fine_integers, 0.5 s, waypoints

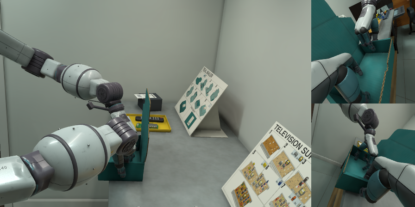R 653 -125 863, 8 17 -98, 41 90 18, 0, tips 18 43 152, 25 65 154, 9 57 78. L 678 27 842, -1 -2 -100, -57 82 -1, 37, tips 21 -20 153, 21 -99 154, 9 -54 91. Base. Camera 461 -1100 1439, 27 91 -31, 96 -26 8
65328,-12489,86323,6517,30150,2786,0,1771,4264,15156,2495,6470,15433,854,5676,7766,67836,2750,84248,9316,-29825,183,3671,2095,-1967,15251,2077,-9925,15427,858,-5432,9133,0,0,0

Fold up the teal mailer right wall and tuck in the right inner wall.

65441,-12557,83673,6572,30337,2753,0,2353,5991,14679,2853,4706,14695,857,5599,7881,67602,2876,82151,9170,-29699,-235,3767,2152,-1788,15292,2198,-9794,15427,860,-5433,9146,5,-6,-2
